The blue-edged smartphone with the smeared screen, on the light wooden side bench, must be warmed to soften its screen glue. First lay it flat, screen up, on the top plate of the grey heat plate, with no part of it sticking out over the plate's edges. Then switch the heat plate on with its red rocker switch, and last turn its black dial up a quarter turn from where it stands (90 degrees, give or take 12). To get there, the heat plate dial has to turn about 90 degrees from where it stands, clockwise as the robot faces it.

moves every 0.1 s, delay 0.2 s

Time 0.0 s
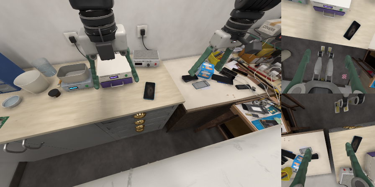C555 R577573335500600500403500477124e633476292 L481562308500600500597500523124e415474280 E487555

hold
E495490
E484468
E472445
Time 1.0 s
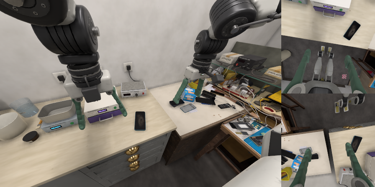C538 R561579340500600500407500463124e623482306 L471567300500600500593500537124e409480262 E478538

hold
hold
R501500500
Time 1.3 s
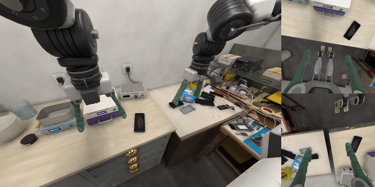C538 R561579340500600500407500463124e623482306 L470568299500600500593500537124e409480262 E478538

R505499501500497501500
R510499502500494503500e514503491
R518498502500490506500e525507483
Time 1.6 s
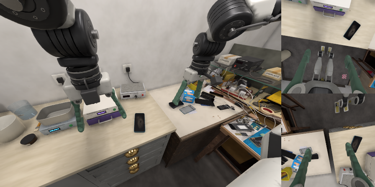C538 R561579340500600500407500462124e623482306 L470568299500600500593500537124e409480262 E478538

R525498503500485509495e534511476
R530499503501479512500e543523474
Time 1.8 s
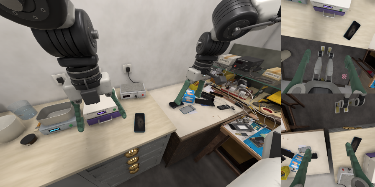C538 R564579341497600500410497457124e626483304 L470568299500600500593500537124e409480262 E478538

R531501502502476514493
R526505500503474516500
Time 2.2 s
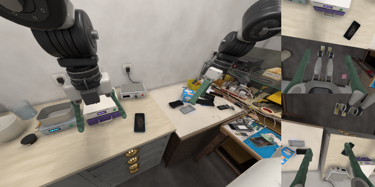C538 R576579342477597498430482431117e644493294 L470568300500600500593500537124e408480262 E478538

R505511496507474515496e520540488
R500511497508476514500
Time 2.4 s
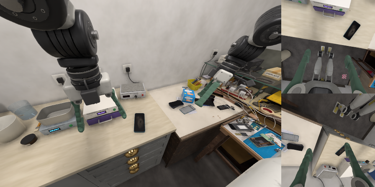C538 R580581341465594496449477417117e653505290 L470568300500600500593500537124e408480262 E478538

R495511497509478514500
R493510497508480513500
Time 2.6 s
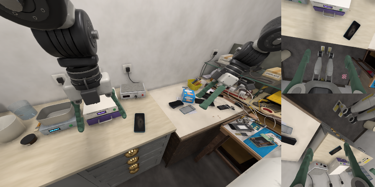C538 R580583341456589493468477408113e658514287 L470568300500600500593500537124e409480262 E478538

R492507498506485509500e502511498 Le500500500
R495505498504491505500e503477489
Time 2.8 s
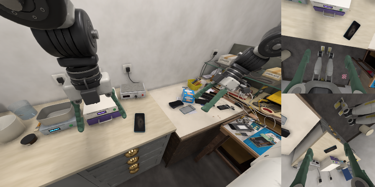C538 R579585340447584491486481403113e660526287 L470568300500600500593500537124e409480262 E478538

R497502497504494503497e503478489
R496502498503494504500
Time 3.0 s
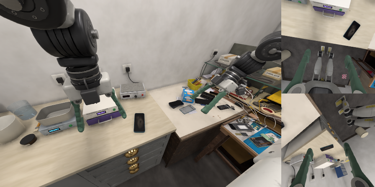C538 R577587339443582489497485401113e660531287 L470567299500600500593500537124e408480261 E478538

R496503500503494505500e501492496
R496504501503494505500
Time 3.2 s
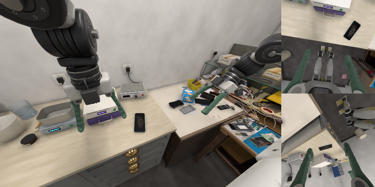C538 R577587339442580489502487401110e661527285 L470568300500600500593500537124e409480262 E478538

R496502500504494504500
R492504498506490507500
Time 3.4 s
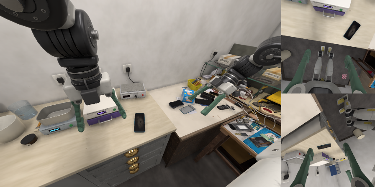C538 R576588339439578487507490401110e661526284 L470568300500600500593500537124e409480262 E478538

R484506497510483512500
R478509497514478516497
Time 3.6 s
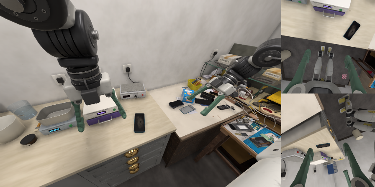C538 R575589339437577486513493401110e661525284 L470568300500600500593500537124e409480262 E478538

R474509497516476517500
R472507497517476517497
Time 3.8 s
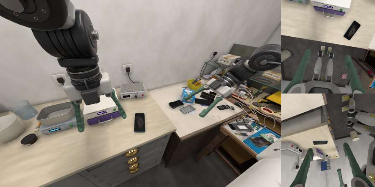C538 R571590338432571483528504404110e661527285 L470568300500600500593500537124e409480262 E478538

R470505496517477517500
R469504495517477517500
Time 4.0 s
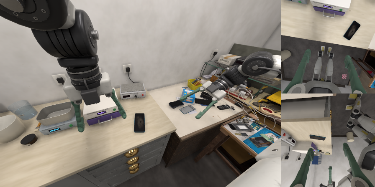C538 R565592337427564478543520412106e660533287 L470568300500600500593500537124e409480262 E478538

R468503494518477517500e482536522
R467502494519477517496e482522522
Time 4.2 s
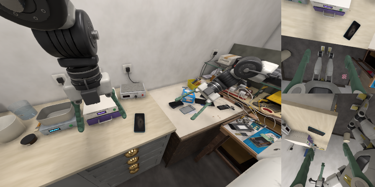C538 R558593336423558473554537424106e658545292 L470568300500600500593500537124e409480262 E478538

R468500493519478517500e482515522
R468499493519478517500e480512522
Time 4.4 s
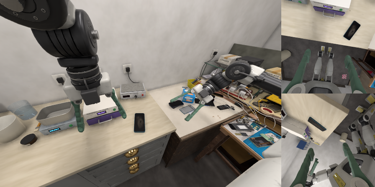C538 R551594335421551467560554441104e654554296 L470568299500600500593500537124e409480262 E478538

R468499492520479517500e480508523
R469499492520479517497e479505522
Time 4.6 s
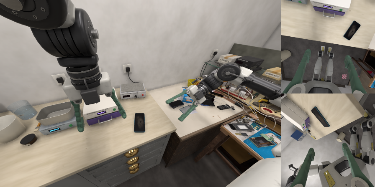C538 R544593333421547460561569460102e650557301 L470567299500600500593500537124e409480262 E478538

R471498492520479517500e477503524
R472497491520479517500e476499525
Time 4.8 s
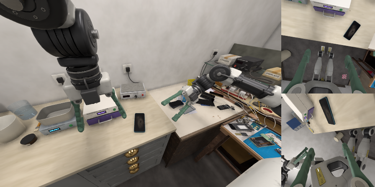C538 R537593331422543454556581481100e645559307 L470567299500600500593500537124e409480262 E478538

R473497491520479516500e475496524
R474497490520479516500e474493524
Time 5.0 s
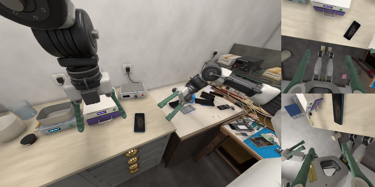C538 R531593330425540448546589502099e640560312 L470568299500600500593500537124e409480262 E478538

R475498490520479516500e474488523
R478497491520479517500e474486522
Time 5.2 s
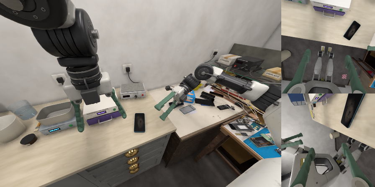C538 R525592327429540442533592523099e635559317 L470567299500600500593500537124e409480262 E478538

R480497492520478517500e472481522
R482498494520478516500e471478521
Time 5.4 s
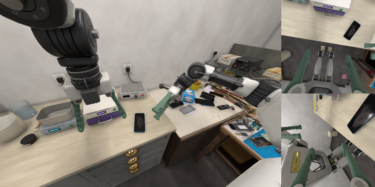C538 R520592325434540437516590540099e629556322 L470567299500600500593500537124e409480262 E478538

R484497494520478515500e471475519
R487498495520478515500e472472517
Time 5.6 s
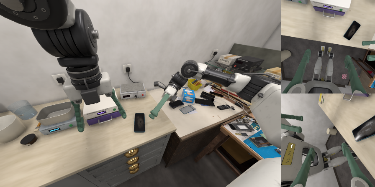C538 R515591324440542432497584555099e623553327 L470568299500600500593500537124e409480262 E478538

R489498497520478515500e474466513
R492498500520477515500e472465512
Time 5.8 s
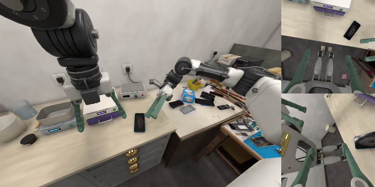C538 R512591322446546429478573564099e616547331 L470567299500600500593500537124e409480262 E478538

R495497503519476514500e470462510
R498497505519476513500e470460506
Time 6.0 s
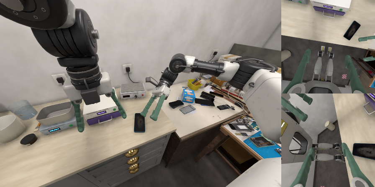C538 R510590322453550428458559569099e611540335 L470568299500600500593500537124e409480262 E478538

R501495508520476513500e473457502
R503493512520476513500e474451497
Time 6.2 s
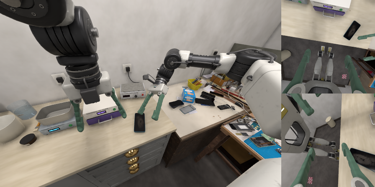C538 R509589323460556427440545567099e604531337 L471567299500600500593500537124e409479261 E478538

R507495513518476511500e474454495
R507490515517477510500
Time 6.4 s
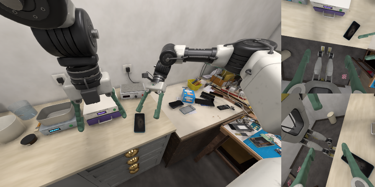C538 R510589325467563430425528560099e598523337 L470568300500600500593500537124e409480262 E478538

R507492514515480507500
R506494511511485505500
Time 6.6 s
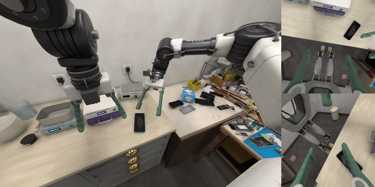C538 R511587328474570433413514548099e593513337 L470568299500600500593500537124e409480262 E478538

R505496508507490504500
R503498505504495502500
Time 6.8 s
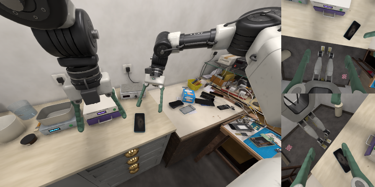C538 R513585331479575437407505537099e589505335 L470568299500600500593500537124e409480262 E478538

R501499502502498500500
hold
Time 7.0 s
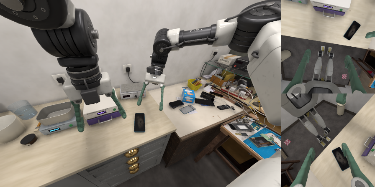C538 R514584333480577439405500531099e587502334 L470567299500600500593500537124e409480262 E478538

hold
hold
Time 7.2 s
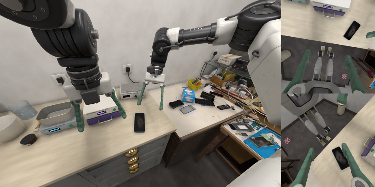C538 R513584333481578440405500530099e586501333 L470567299500600500593500537124e409480262 E478538

R498506502
R495514504
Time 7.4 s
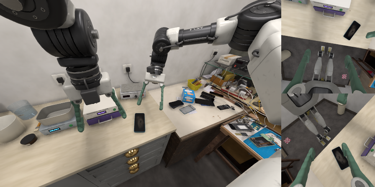C538 R514584333481578440405500530099e586501333 L470567299500600500593500537124e409480262 E478538

R490525508
R485535511500500501500
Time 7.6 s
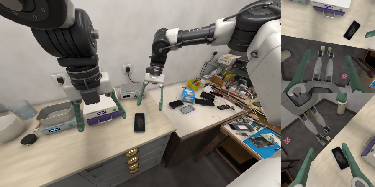C538 R513586333481578440405500530099e586501334 L470567299500600500593500537124e409480262 E478538

R482543514
R481547515
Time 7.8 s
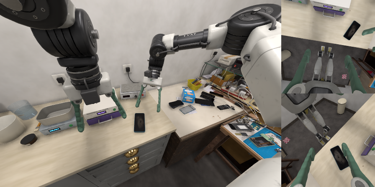C538 R510592335481578440405501530099e583504335 L470567299500600500593500537124e409480262 E478538

R482545514
R484539512
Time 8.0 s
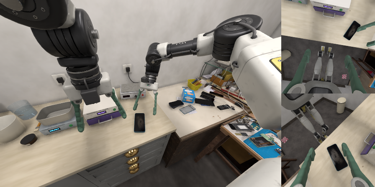C538 R506602338481577439405500530099e577510337 L470567299500600500593500537124e409480262 E478538

R489527509
R494516505
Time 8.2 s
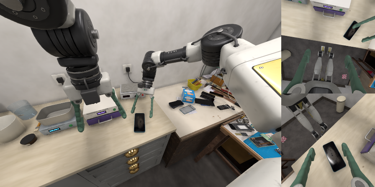C538 R503611341481577439405500530099e570515339 L470567299500600500593500537124e409480262 E478538

R497508503
R499504501500501500500
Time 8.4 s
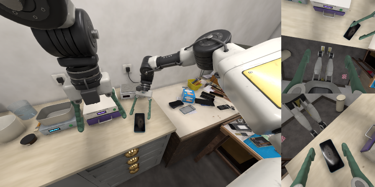C538 R501616343481577439405500530099e566519340 L470567299500600500593500537124e409480262 E478538

hold
R499501500
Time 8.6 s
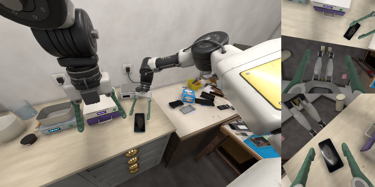C538 R500618343481577440405500530099e565520340 L470567299500600500593500537124e409480262 E478538

hold
R500500500
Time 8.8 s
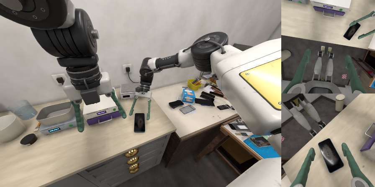C538 R500618343481577439405500531099e565521340 L470567299500600500593500537124e409480262 E478538

hold
hold
R500503500
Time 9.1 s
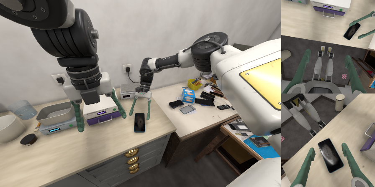C538 R500618343481577440405500531099e565521340 L470567299500600500593500537124e409480262 E478538

R500506500
R500512500
R500516500
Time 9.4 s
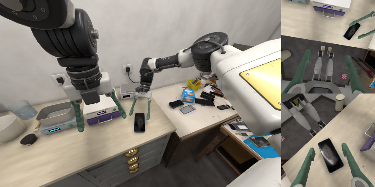C538 R500618343481577440405500531099e565521340 L470567299500600500593500537124e409480262 E478538

R500519499
R500518500
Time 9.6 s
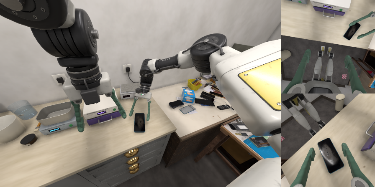C538 R500621343481577440405500531099e564523340 L470567299500600500593500537124e409480262 E478538

R500516499
R500513500
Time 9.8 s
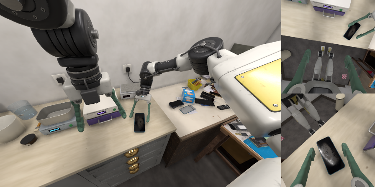C538 R500625343481577440405500531099e563525340 L470567299500600500593500537124e409480262 E478538

R500510500
R500508500
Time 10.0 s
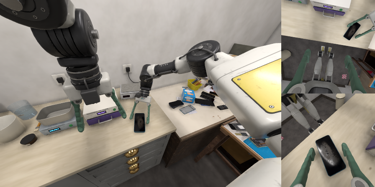C538 R500628343481577439405500531099e563527341 L470567299500600500593500537124e409480262 E478538

R500505500
R500503500
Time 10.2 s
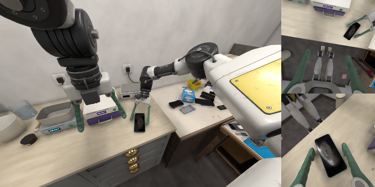C538 R500631343481577439405500531099e562529341 L470567299500600500593500537124e409480262 E478538

R500502500
R500502500500500500490
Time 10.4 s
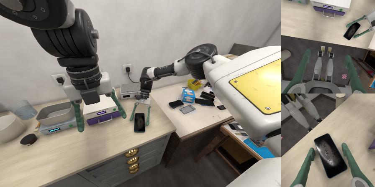C538 R500632343481577439405500531099e562530341 L470567299500600500593500537124e409480262 E478538

R500502500500500501490
R500502500500500500490
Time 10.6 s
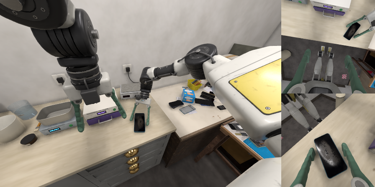C538 R500632343481577440405500531099e562530341 L470567300500600500593500537124e409480262 E478538

R499502500501500500460
R499503500500500501460
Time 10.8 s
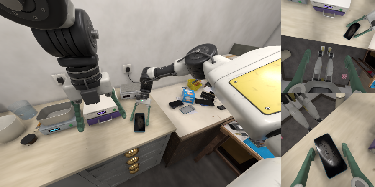C538 R500632343480577439405500531097e562530341 L470568300500600500593500537124e409480262 E478538

R499503500500500501490
R498503500500500501460
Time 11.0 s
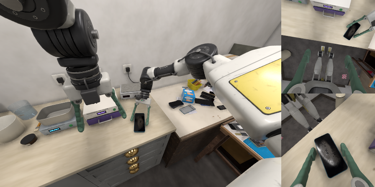C538 R500632343481578440405500531090e562529341 L470567300500600500593500537124e408480262 E478538

R498503500500500501490
R499503499500500500460
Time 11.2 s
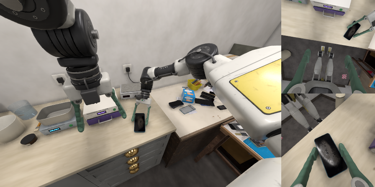C538 R500632343480577440405500531077e563529341 L470568300500600500593500537124e408480262 E478538

R499503499501500500460
R500503499500500501490
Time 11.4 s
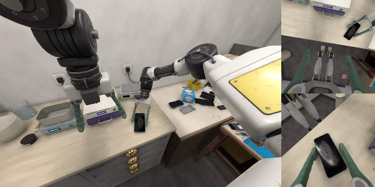C538 R500632343480577439405500531079e562530341 L470568299500600500593500537124e409480262 E478538

R500503499500500501490
R500503499500500500490
